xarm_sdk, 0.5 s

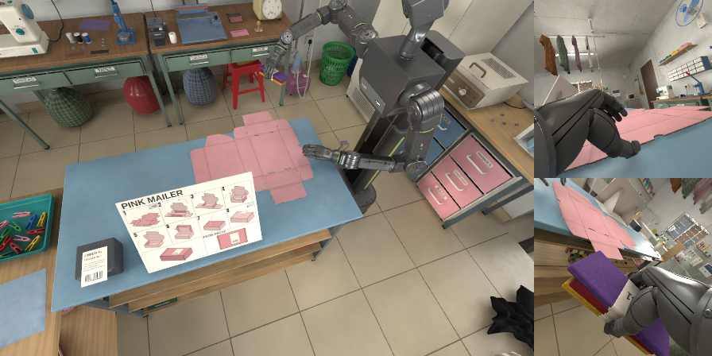R 426 -444 900, 11 8 -99, 81 57 13, 51, tips 13 5 105, 18 68 106, 4 69 105, -10 68 102, -23 70 92. L 423 68 861, 50 -67 -55, -73 1 -68, 43, tips 14 -9 104, 18 -64 105, 3 -64 105, -10 -65 102, -23 -67 91. Base. Camera 894 706 1777, -22 -49 -84, -95 31 6
right.set_servo_cartesian([425.9, -443.7, 900.2, 172.3, 0.0, 125.1])
right.set_gripper_position(541)
right.move_thumb(12.9, 4.5, 104.6)
right.move_index(17.6, 68.1, 105.5)
right.move_middle(4.0, 68.7, 105.1)
right.move_ring(-10.4, 67.9, 102.3)
right.move_little(-23.4, 70.0, 91.9)
left.set_servo_cartesian([423.1, 68.3, 860.8, -128.8, -29.0, -121.5])
left.set_gripper_position(451)
left.move_thumb(13.5, -8.7, 103.7)
left.move_index(17.6, -64.2, 105.0)
left.move_middle(2.9, -63.9, 105.2)
left.move_ring(-10.5, -64.7, 102.2)
left.move_little(-22.9, -66.6, 91.4)
base.move(0.0, 0.0, 0.0)

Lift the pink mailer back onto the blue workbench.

right.set_servo_cartesian([425.7, -444.0, 900.5, 172.3, 0.0, 125.1])
right.set_gripper_position(381)
right.move_thumb(13.9, 22.5, 102.6)
right.move_index(17.3, 58.0, 104.3)
right.move_middle(3.8, 64.7, 104.1)
right.move_ring(-10.1, 63.9, 101.5)
left.set_servo_cartesian([434.9, 89.3, 934.1, -144.7, -29.6, -113.8])
left.set_gripper_position(389)
left.move_thumb(13.0, -14.8, 104.3)
left.move_index(17.6, -64.3, 105.0)
left.move_middle(2.8, -64.3, 105.4)
left.move_ring(-10.5, -64.6, 102.2)
left.move_little(-23.0, -66.5, 91.9)
base.move(0.1, 0.2, 0.0)
